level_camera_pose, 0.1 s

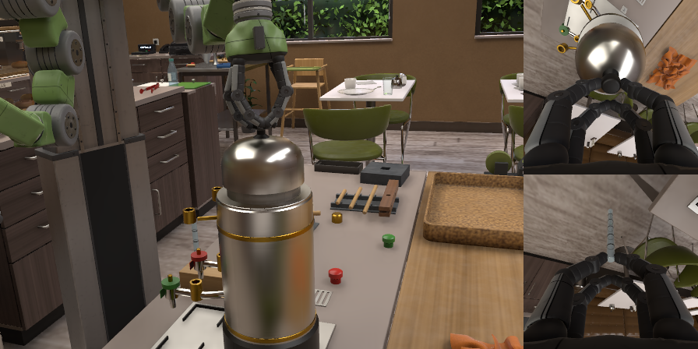R -497 339 791, 5 91 -42, 99 0 11, 6, tips 19 -10 146, 18 11 147, -18 6 145, -18 -5 145. L -8 163 817, 4 98 -20, 99 -1 16, 21, tips 19 18 146, 18 -18 146, -18 -5 146, -18 5 146. Base. Camera 1331, -1 29 96, 100 5 0
R376585448505591458599500511006t500500500i500500500m500500500r500500500 L498541454504598480599499516021t500500500i500500500m500500500r500500500 B500500500

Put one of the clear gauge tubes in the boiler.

R376585448504591458599500511000t500514493i499479490m500483491r500517491 L498545454504598480599499517006t500478491i502532483m500528481r500470480
